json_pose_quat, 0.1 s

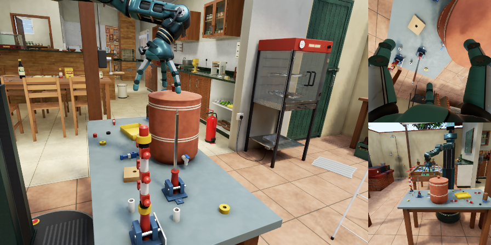R 507 -320 347, 0 0 -100, 100 0 0, 148, tips 0 -84 153, 73 42 153, -73 42 153. Base. Camera 283 -1062 456, 38 87 -30, 92 -39 4
{"arm": {"position": [0.507, -0.320, 0.347], "rotation": [0.001, -0.707, -0.707, 0.000], "gripper": 0.148, "thumb": [0.000, -0.084, 0.153], "index": [0.073, 0.042, 0.153], "middle": [-0.073, 0.042, 0.153]}, "base": [0.000, 0.000, 0.000]}

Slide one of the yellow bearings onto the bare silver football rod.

{}
